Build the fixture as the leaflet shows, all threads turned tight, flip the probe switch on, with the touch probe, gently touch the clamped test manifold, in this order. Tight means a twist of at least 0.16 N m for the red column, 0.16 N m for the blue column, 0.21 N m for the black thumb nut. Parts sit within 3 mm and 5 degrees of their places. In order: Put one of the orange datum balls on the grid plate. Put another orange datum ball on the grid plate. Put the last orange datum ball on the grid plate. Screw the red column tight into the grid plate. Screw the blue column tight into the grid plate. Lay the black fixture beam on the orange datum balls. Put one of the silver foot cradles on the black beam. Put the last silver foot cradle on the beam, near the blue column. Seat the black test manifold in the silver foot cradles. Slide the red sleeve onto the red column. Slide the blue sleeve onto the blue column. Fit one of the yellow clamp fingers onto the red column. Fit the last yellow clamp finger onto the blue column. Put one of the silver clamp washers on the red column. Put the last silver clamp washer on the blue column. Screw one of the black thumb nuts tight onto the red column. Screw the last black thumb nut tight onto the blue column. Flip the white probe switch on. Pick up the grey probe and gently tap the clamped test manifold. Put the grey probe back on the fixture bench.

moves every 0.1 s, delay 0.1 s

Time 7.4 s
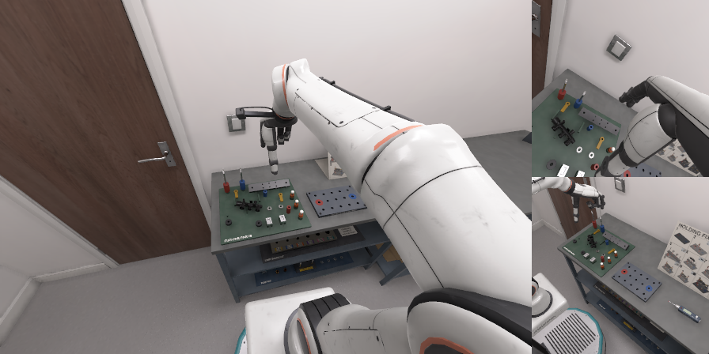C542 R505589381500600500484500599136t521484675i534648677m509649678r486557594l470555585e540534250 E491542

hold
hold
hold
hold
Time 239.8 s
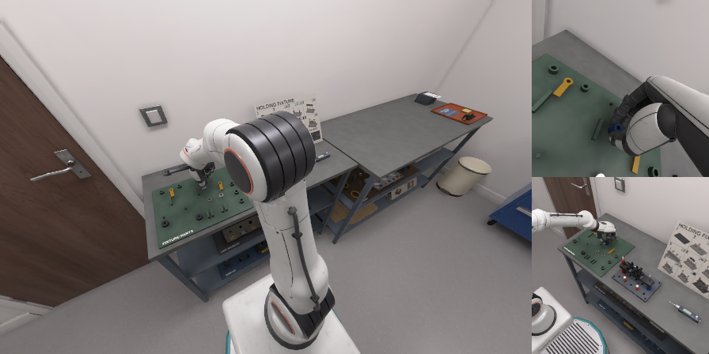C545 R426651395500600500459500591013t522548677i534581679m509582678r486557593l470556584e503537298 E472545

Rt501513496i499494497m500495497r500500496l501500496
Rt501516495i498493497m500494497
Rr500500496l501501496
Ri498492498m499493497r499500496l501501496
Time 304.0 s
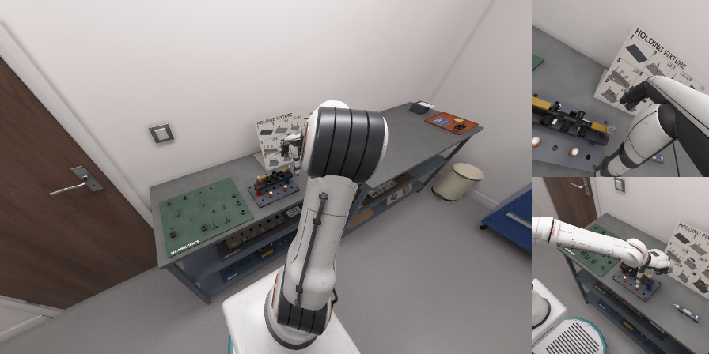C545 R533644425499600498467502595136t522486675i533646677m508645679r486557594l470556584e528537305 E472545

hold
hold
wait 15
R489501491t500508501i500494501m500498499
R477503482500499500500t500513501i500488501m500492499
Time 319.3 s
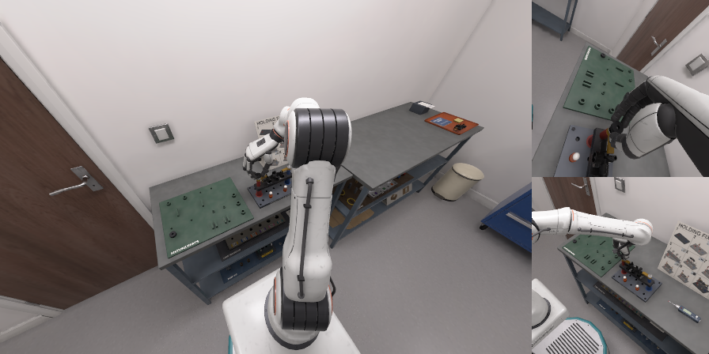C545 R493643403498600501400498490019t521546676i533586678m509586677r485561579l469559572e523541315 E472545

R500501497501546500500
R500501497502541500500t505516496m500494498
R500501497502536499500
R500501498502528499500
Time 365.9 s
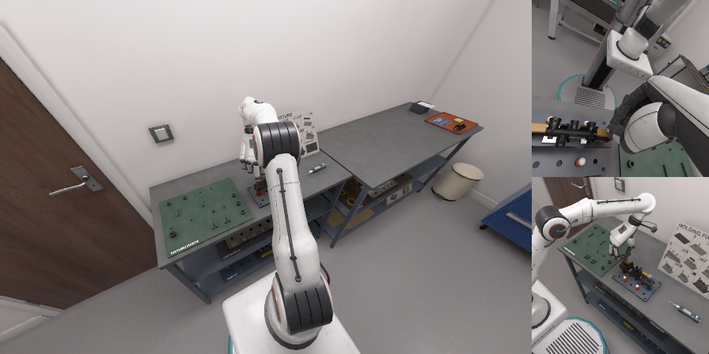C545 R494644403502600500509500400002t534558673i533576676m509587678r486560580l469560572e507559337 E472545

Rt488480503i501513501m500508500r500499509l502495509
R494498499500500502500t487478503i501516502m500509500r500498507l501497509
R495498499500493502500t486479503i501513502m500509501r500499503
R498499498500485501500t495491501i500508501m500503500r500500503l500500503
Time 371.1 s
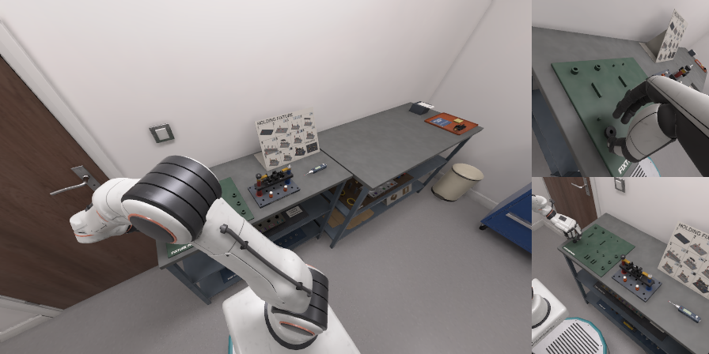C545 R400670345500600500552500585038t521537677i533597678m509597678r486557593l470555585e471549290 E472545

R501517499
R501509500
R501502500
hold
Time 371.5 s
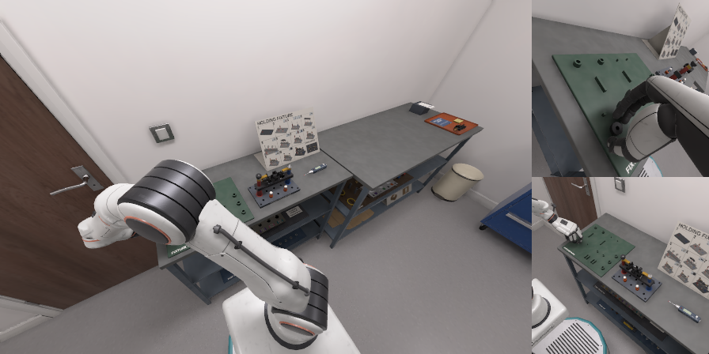C545 R400676345500600500552500586038t521537677i533597678m509597678r486557593l470555585e468552290 E472545

Rt500503500i500498500m500498500
Rt500505500i500496500m500496500
Rt500505500m500496500
Rt500505500i500496500m500496500
Rt500504500i500496500m500496500
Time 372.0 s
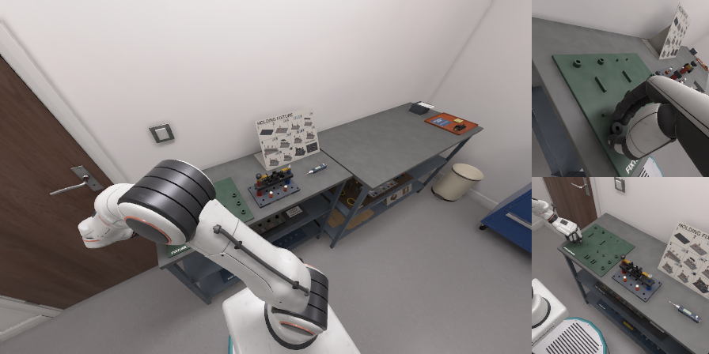C545 R400676345500600500552500585030t521542677i533593678m509593678r486557593l470555585e468552291 E472545

Rt500504500i500496500m500496500
Rt500504500i500496500m500496500
Rt500505500i500496500m500496500
Rt500501499i500501500m501500500
Rt501507498i500498499m500498499r500500499l500500499
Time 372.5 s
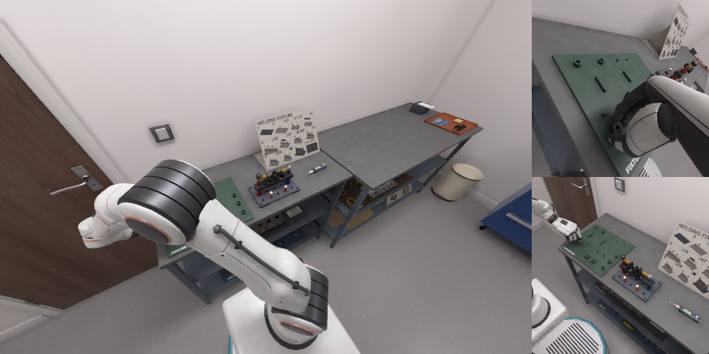C545 R400676345500600500552500585022t521546677i534588678m509588678r486557593l470555585e468552291 E472545

Rt501514495i499495498m500495497r500500496l501500496
Rt502517495i499491498m499492497l501501496
Rt501516495r500500496l502501496
Rr500500496l501501496
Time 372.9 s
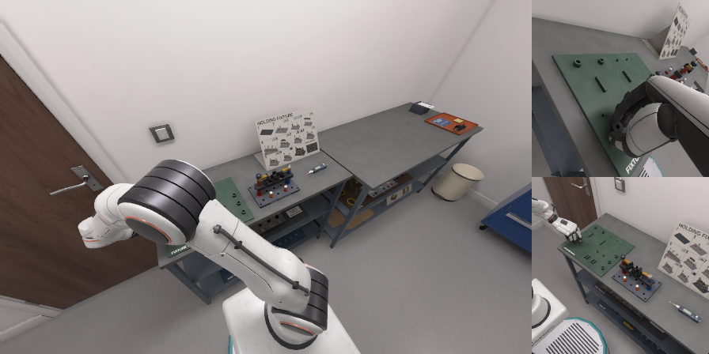C545 R400676345500600500552500585019t522548676i534589678m509588678r486557590l470556581e468552290 E472545

Rm500492497r500500496
Ri498492497r500501496l500500497
Rr499501496l500501497
hold
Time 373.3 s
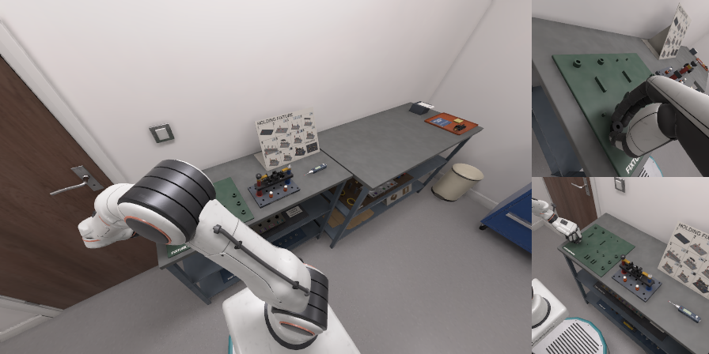C545 R400676345500600500552500585019t521548676i534588678m509588678r487557585l470557577e468552291 E472545

Rr499501496l500501497
hold
R502500500r500502498l500501498
hold
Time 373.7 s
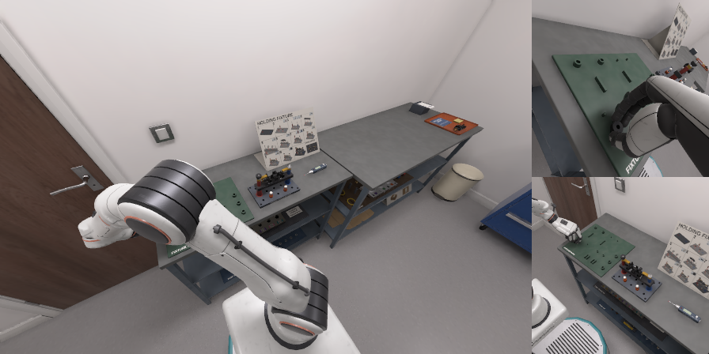C545 R400676345500600500552500585019t521548676i533588678m509588678r486558581l469558574e468552291 E472545

Rr500502499l500501499
hold
Rr499502499l500501499
R502493502500499500500
R504483504500498500500
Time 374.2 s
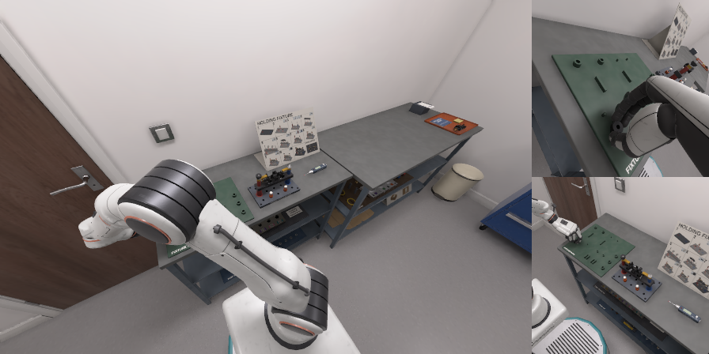C545 R400676345500600500552500586019t521548676i533588678m509588678r486561580l469559572e468552291 E472545

R512478514500494500500
R522482528500487501500
R529488538500483501500
R531489541500482501500
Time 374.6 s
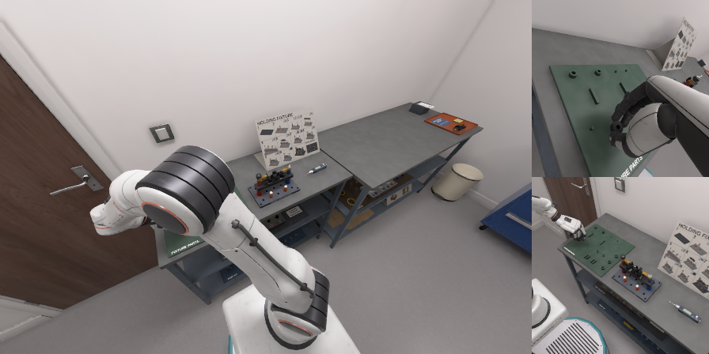C545 R408668356500600500536500593019t521548676i533588678m509588678r485561580l468560572e480544292 E472545

R530489540501482501500
R531488540501481501500
R531488540501481500500
R531488541502482501500
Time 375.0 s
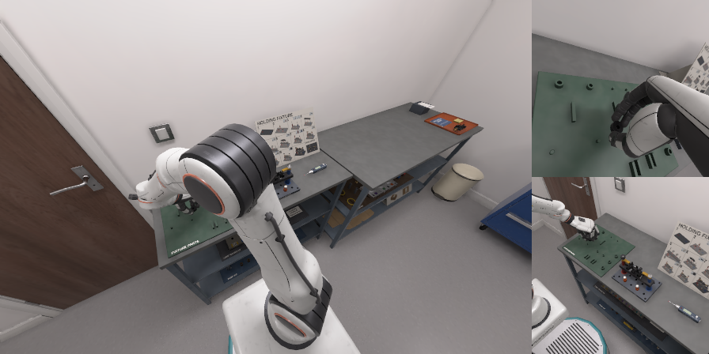C545 R419664372499600499511501599019t521548676i533588678m509588678r485561580l468560572e490539294 E472545

R531489540502482501500
R533488539502482501500
R531489534502483501500
R526490527501486501500
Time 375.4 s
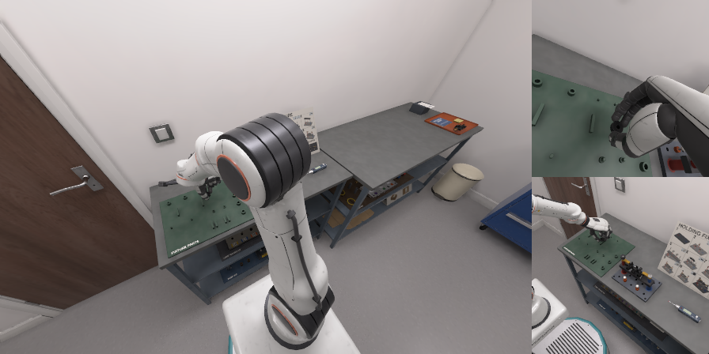C545 R434660391499600500480500598019t521548676i533588678m509588678r485561580l468560572e503536296 E472545

R522492521501489501500
R521492520502490501500
R519493516501491500500
R516494513501492500500
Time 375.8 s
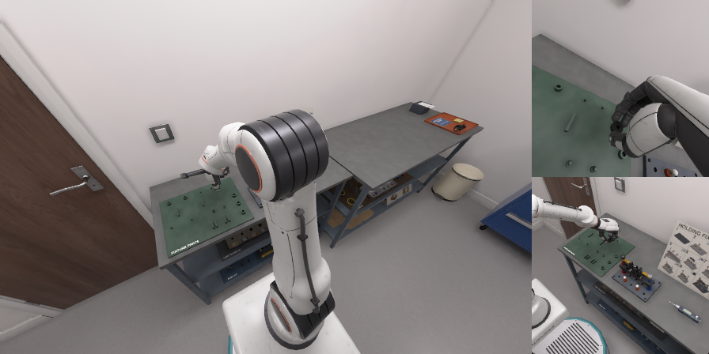C545 R443657399499600500464499593019t521548676i533588678m509588678r485561580l468560572e507536298 E472545

R515495512501493501500
R516495512501493501500
R517495511501493500500
R517495510501493500500
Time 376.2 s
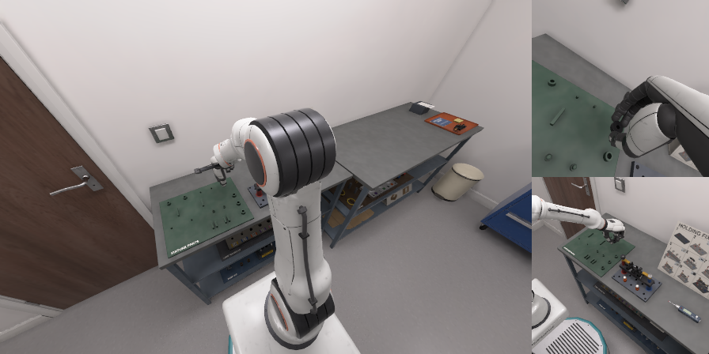C545 R448655404498600501455498589019t521548676i533588678m509588678r485561580l468560572e509536299 E472545

R518495510500492500500
R518495510500492500500
R517495510501492500500
R520494510501491500500
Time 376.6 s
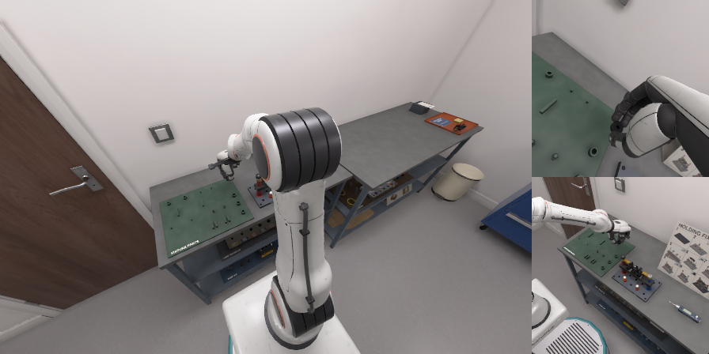C545 R457653410498600502444497583019t521548676i533588678m509588678r485561580l468560572e512536301 E472545

R526492511500488500500
R532491514500486501500
R538490515501484501500
R542490514501482500500
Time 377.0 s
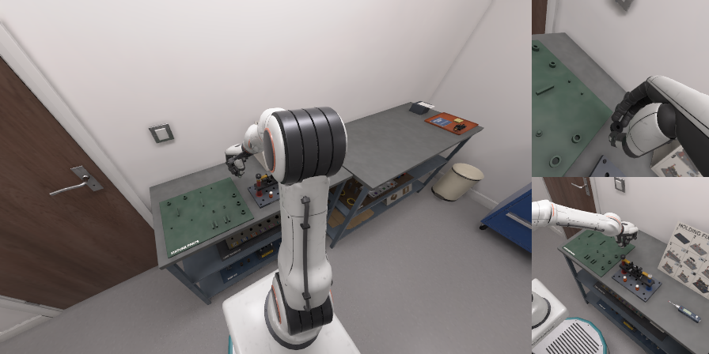C545 R470650415497600502428496569019t521548676i533588678m509588678r485561580l468560572e516537306 E472545

R545489512500481500500
R547490510500481500500
R548490508500482500500
R549490505500481500500
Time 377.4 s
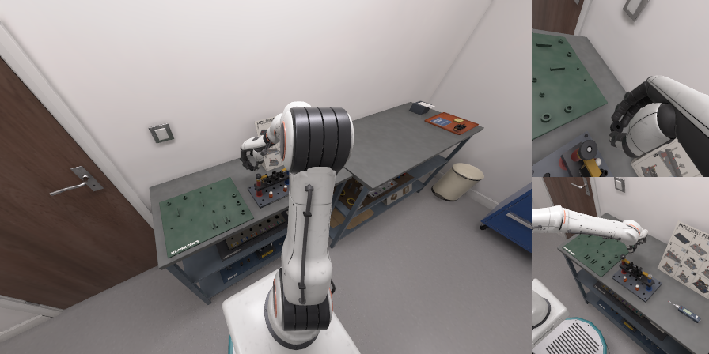C545 R490645420496600504411495546019t521548676i533588678m509588678r485561580l468560572e522540313 E472545

R549491504500481499500
R550491504499481499500t502514496m499492496
R550490504499481499500
R549490504499482499500
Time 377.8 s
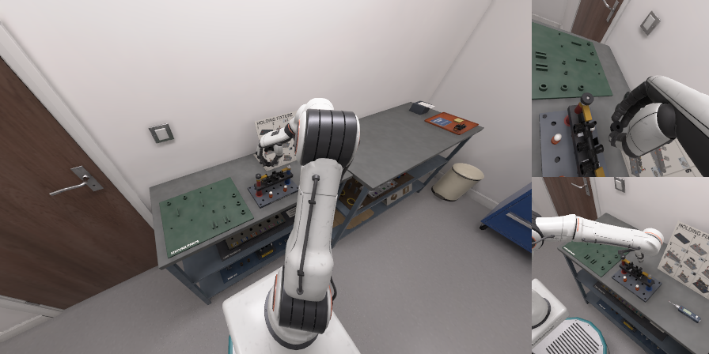C545 R508641422495600504403494522019t522548676i533588678m508587677r485561580l468560572e528544320 E472545

R549491504499482498500
R548492504499482498500
R537499503499486499500
R524508501499491499500
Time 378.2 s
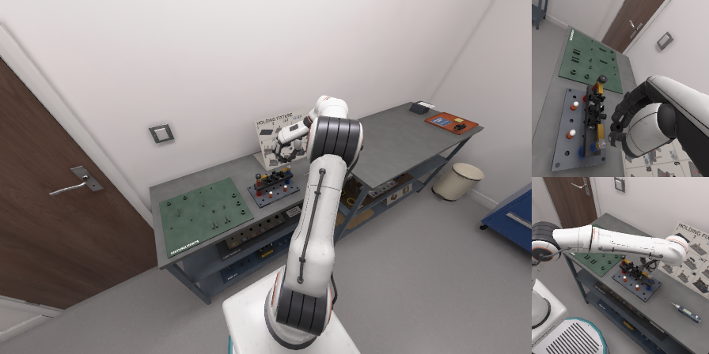C545 R530638425494600505400494493019t522547676i533588677m508587677r485561580l468560572e538555332 E472545

R511509499499495498500
hold
R500499498t500515496m500493498
hold
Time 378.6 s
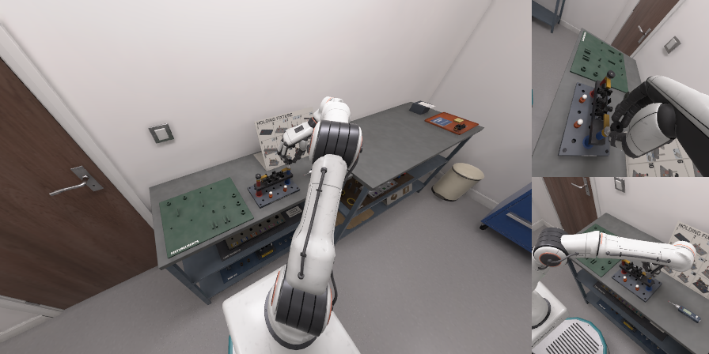C545 R533640425495600504401495489019t522547676i533588677m508587677r485561580l468560572e540557334 E472545

R500499499499500499500
hold
R499500498499500499500
R500502498498500498500
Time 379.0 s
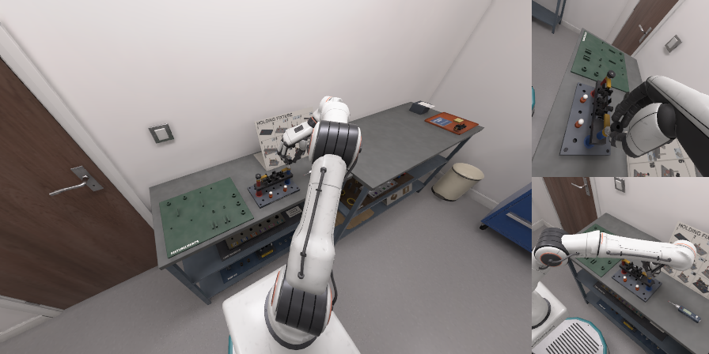C545 R533640425496600502401496489019t521547676i533588677m508587677r485561580l468560572e539557335 E472545

R500503498498500497500
R500503498
R499502498
R500503499500500500500
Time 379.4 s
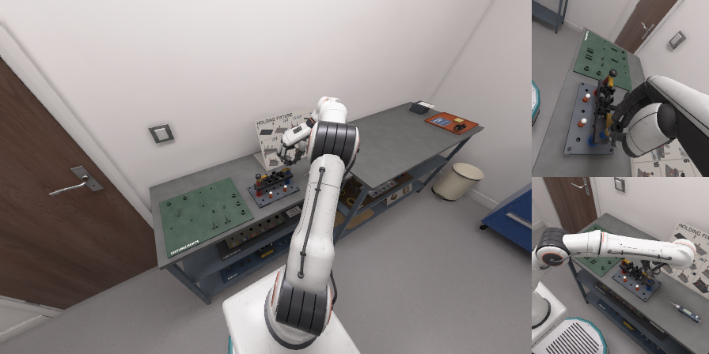C545 R533642425499600500401499489019t521547676i533588677m508587677r485561580l468560572e539558336 E472545

R500504499
hold
hold
R500501499
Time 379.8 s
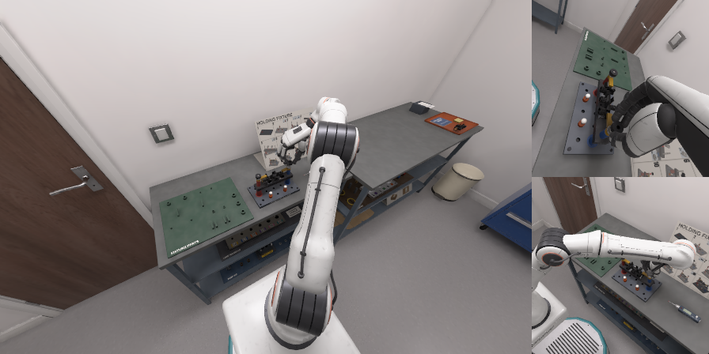C545 R533642425498600500401498489019t521547676i533587677m508587677r485561580l468560572e539558336 E472545

R500499499
R500497499
R500495499
hold
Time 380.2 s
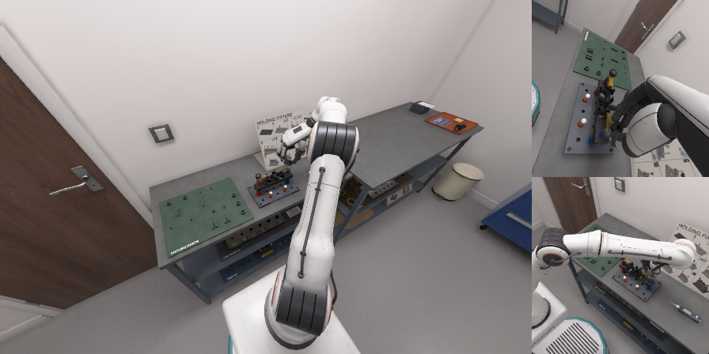C545 R533641425498600500401498489019t521547676i533587677m508587677r485561580l468560572e539558336 E472545

hold
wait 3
R499499497
R498499497
hold
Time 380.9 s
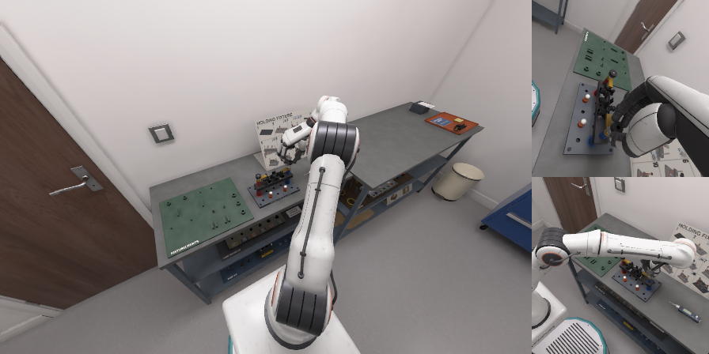C545 R533641424498600500401499489019t521547676i533587677m508587677r485561580l468560572e539558335 E472545

hold
hold
R499500498502500500500
R499501498503500501500
R499501498
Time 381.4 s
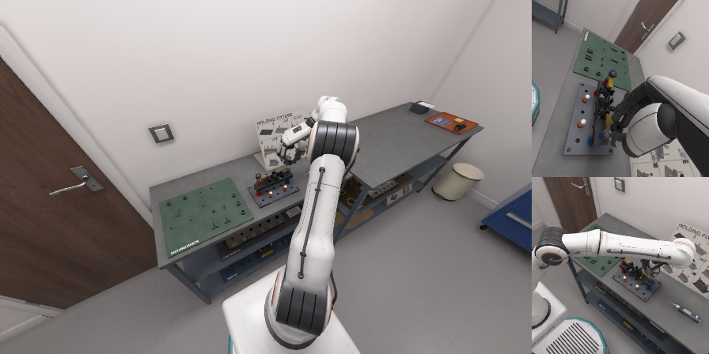C545 R532641424498600502401499489019t521547676i533587677m508587677r485561580l468560572e538557334 E472545

R500502498501500500500
R500503499
R499502499
R499501498
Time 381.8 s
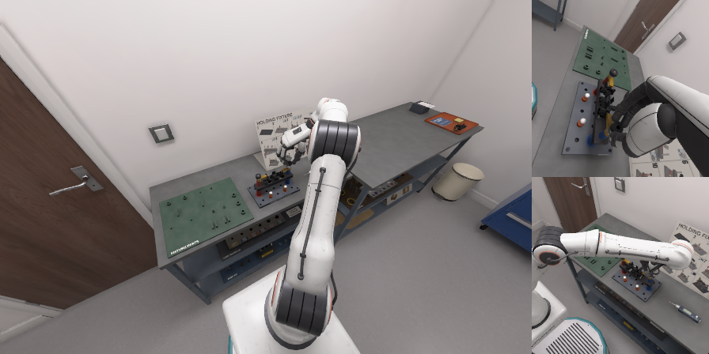C545 R532642424498600503401498489019t521547676i533587677m508587677r485561580l468560572e539556334 E472545

hold
hold
R500499499
hold
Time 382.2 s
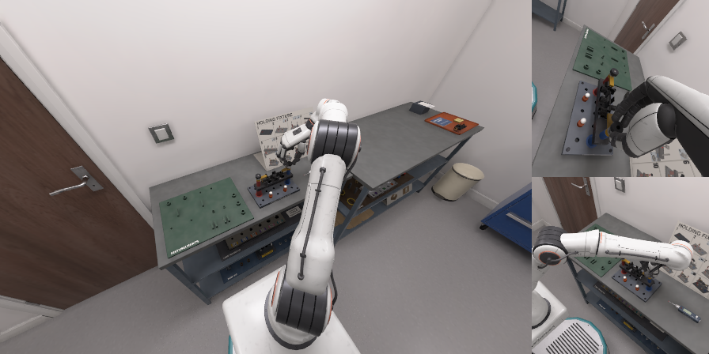C545 R532643424498600503401498489019t521547676i533587677m508587677r485561580l468560572e538556334 E472545

R500501499
R500502498
R500503498
R500503499
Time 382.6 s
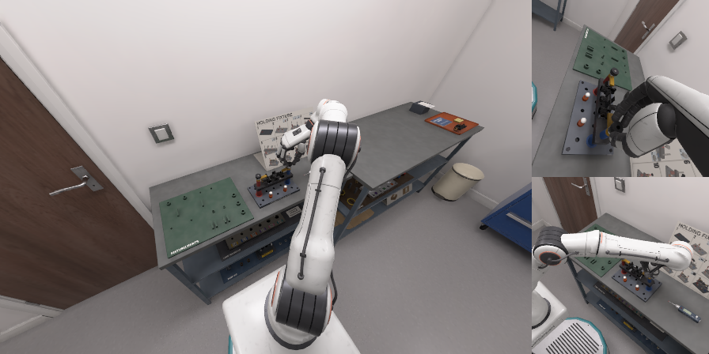C545 R532644424498600503401498489019t521547676i533587677m508587677r485561580l468560572e539557334 E472545

hold
hold
R499500498500519500500
R498500498500538500500
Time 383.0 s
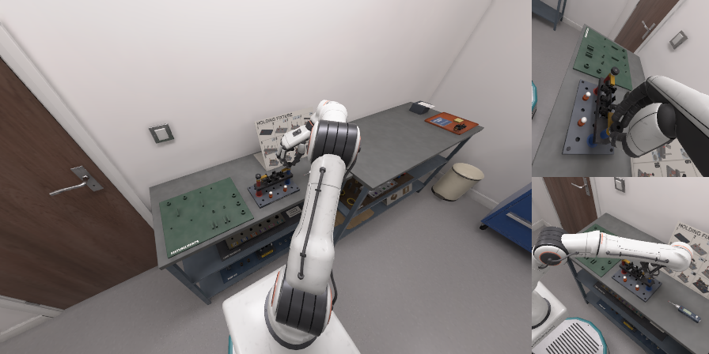C545 R532644424498600503401498489019t521547676i533587677m508587677r485561580l468560572e539557335 E472545

R498500497501545500500
R498500497502546499500
R498500498502544499500
R498500498502541500500
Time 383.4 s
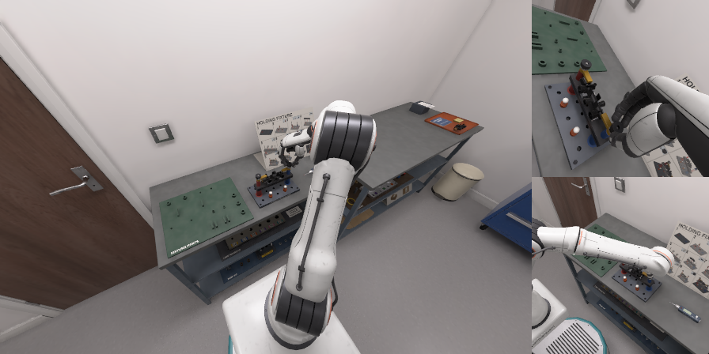C545 R532644424501600503417499556019t520547676i533587677m508587677r485561580l468560572e533541315 E472545

R498500498502538500500
R498500499501531499500
R498500499501523499500
R499500499501520499500
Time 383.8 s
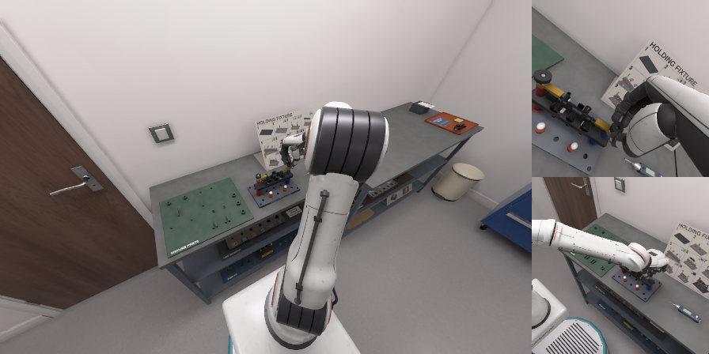C545 R532644424501600502452499588019t520547676i533587677m508587677r485561580l468560572e529537305 E472545

R499501499501520498500
R498500499500520498500
R498500499500518499500
R499501499501516499500
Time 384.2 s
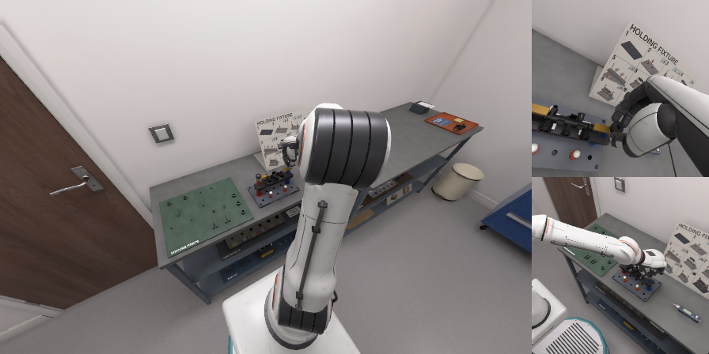C545 R532644424503600502481499598019t520547676i533587677m508587677r485561580l468560572e526535300 E472545

R499500499501515499500
R498500499500514499500
R498501499500515500500
R498500500500515500500
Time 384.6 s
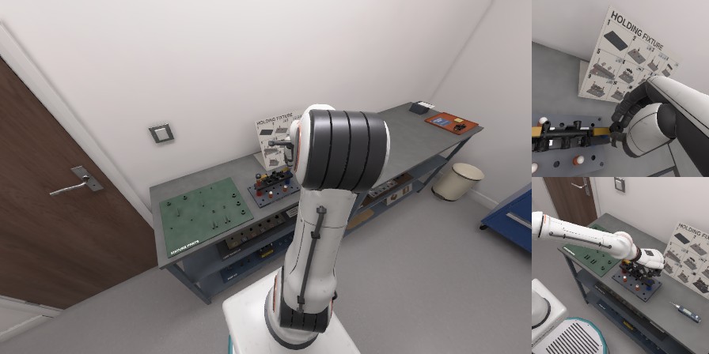C545 R531644424503600502505498600019t520547676i533587677m508587677r485561580l468560572e524534298 E472545

R498500499499516499500t504515495m500492496
R498501500499518499500
R499501500500520499500
R499500500500521499500
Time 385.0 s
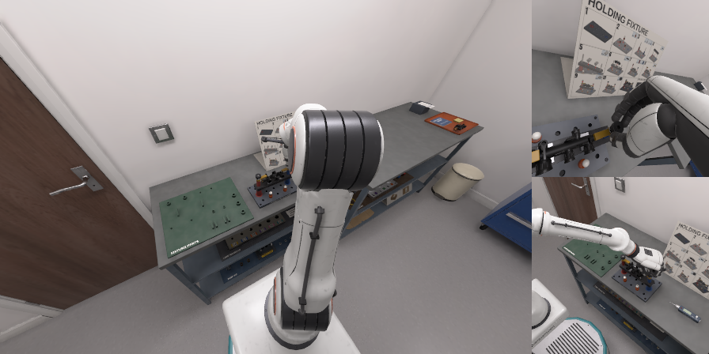C545 R531644424503600500530499595019t520548676i533587677m508588677r485561580l468560572e522534298 E472545

R498500500500521499500
R498500500499525499500
R499500500499535499500
R499500501499543499500
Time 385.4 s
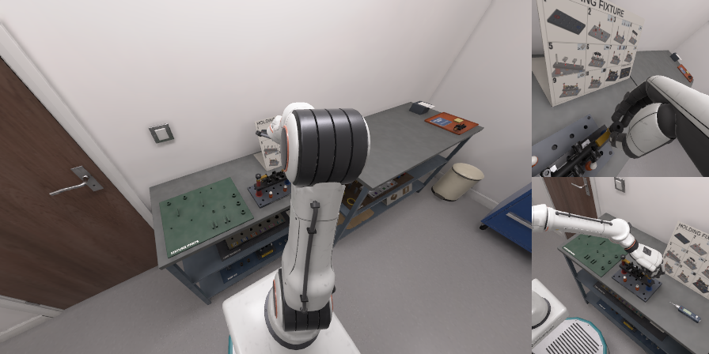C545 R531644425503600500560499580019t521548676i533587677m508588677r485561580l468560572e520536302 E472545

R499500501499546499500
R499500501499546498500
R500500501498546499500
R500500501498546499500
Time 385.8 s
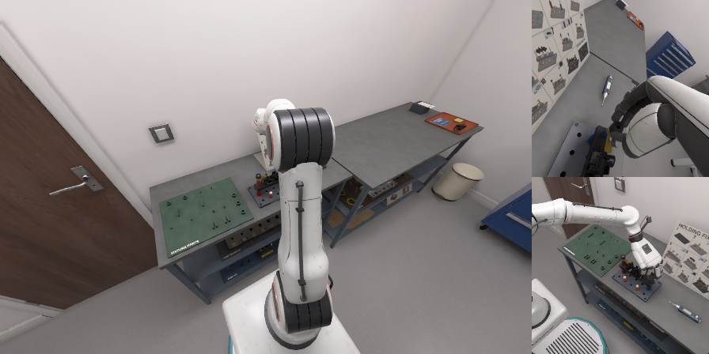C545 R531644425502600498597498525019t521548676i533587677m508588677r485561580l468560572e515543318 E472545

R501500500498545499500
R501500500499544500500
R502500500499542500500
R502499499499539500500
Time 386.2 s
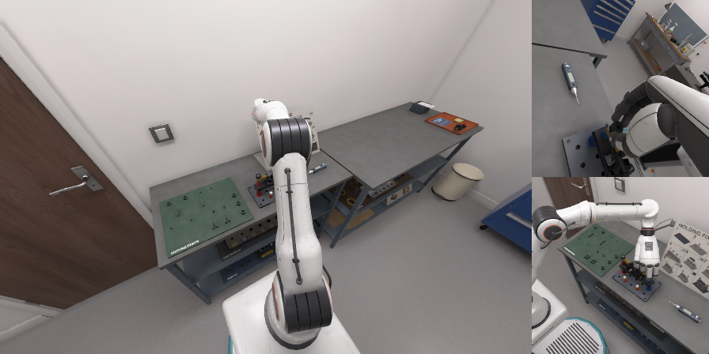C545 R531644425501600497591498458019t521547676i533587677m508588677r485561580l468560572e513557336 E472545

R502499499499536501500
R501500499499524501500
R500500499499511501500
R500499498
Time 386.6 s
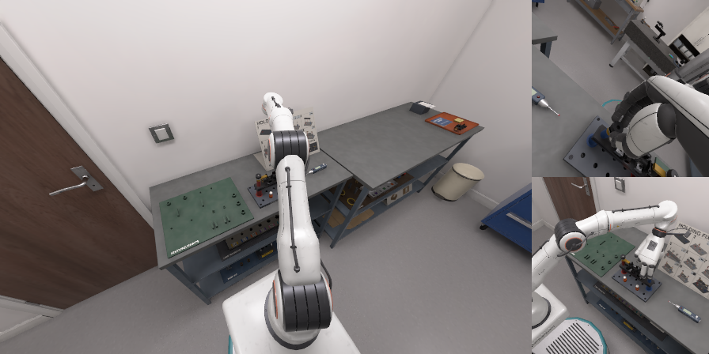C545 R532645425499600497559498419019t521547676i533587677m508587677r485561580l468560572e516571348 E472545

hold
Rt502514496i499493498m500493497
Rt501506499i499497499m500497499
R500499498500501500500t500499500i500501500m500501500
hold
